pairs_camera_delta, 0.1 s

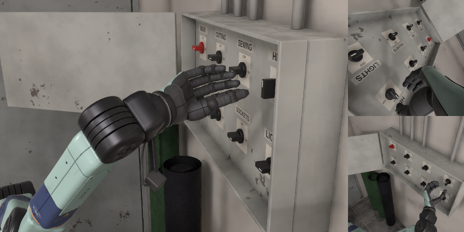R 107 -41 692, 97 -26 1, -6 -19 98, 39, tips 15 20 124, 21 74 125, 4 74 125, -13 73 122, -28 75 109. Camera 1574, -2 -95 -31

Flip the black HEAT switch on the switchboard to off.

position x=-56 y=+4 z=-10 rotation rx=+0.0 ry=-0.2 rz=+0.0 grip=-1 thumb thumb_x=+0 thumb_y=+0 thumb_z=+0 index index_x=+0 index_y=-1 index_z=+0 middle middle_x=+0 middle_y=-1 middle_z=+0 ring ring_x=+0 ring_y=-1 ring_z=+0 little little_x=+0 little_y=+0 little_z=+0
